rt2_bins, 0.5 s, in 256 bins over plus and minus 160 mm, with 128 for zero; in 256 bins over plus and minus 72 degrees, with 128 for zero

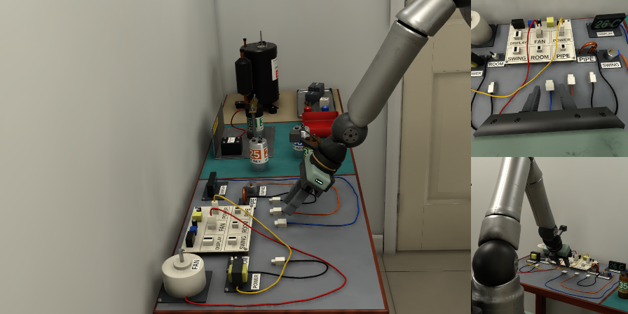R 628 135 55, 61 2 -79, 4 -100 1, 37. Camera 590 1291 700, 12 -91 -41, -99 -9 -8

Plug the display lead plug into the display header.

0 137 128 101 129 119 130 179
